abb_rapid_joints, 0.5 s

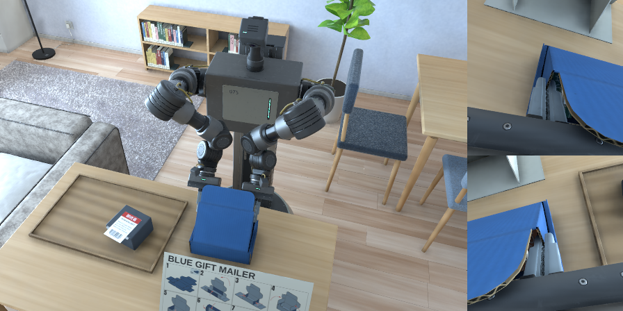R joints 116 -2 -126 130 -74 -37 44, 519 -96 127, 71 1 -71, -1 -100 -2, 2. L joints 117 -4 -128 130 -73 -37 46, 517 96 127, 71 0 -71, 3 -100 2, 2. Torso joints 651. Base. Camera 1356 199 1227, -71 -15 -69, -22 98 1
T_ROB_R: MoveAbsJ [116.1,-2.1,-126.5,129.5,-73.7,-37.3,43.9], vmax, fine, tool0;
T_ROB_R: g_MoveTo 1.9;
T_ROB_L: MoveAbsJ [117.1,-3.7,-127.8,129.7,-72.8,-36.7,45.9], vmax, fine, tool0;
T_ROB_L: g_MoveTo 1.9;
Set_torso [650.9];
Set_base [0.0,0.0,0.0];

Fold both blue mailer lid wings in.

T_ROB_R: MoveAbsJ [116.1,-2.2,-126.6,129.7,-73.7,-37.4,44.0], vmax, fine, tool0;
T_ROB_R: g_MoveTo 0.3;
T_ROB_L: MoveAbsJ [117.6,-3.5,-127.4,130.5,-72.8,-36.1,45.5], vmax, fine, tool0;
T_ROB_L: g_MoveTo 25.9;
